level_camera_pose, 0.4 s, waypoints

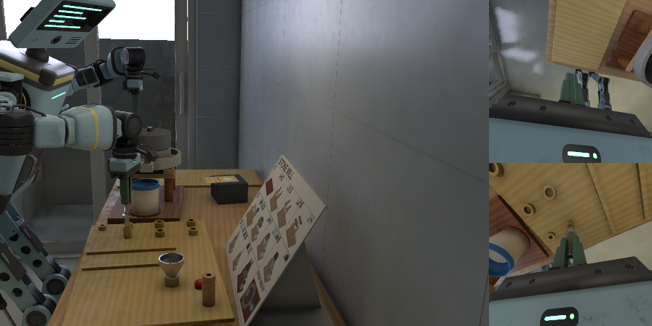R -317 433 1278, -1 100 0, -13 0 -99, 9. L -426 276 1927, 1 100 1, 10 1 -99, 0. Base. Camera 1358, 1 24 97, 100 -3 0
R421608569499600500487500401009 L393569732501600501510501401000 B500500500

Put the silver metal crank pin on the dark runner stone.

R421596571499600500487500401000
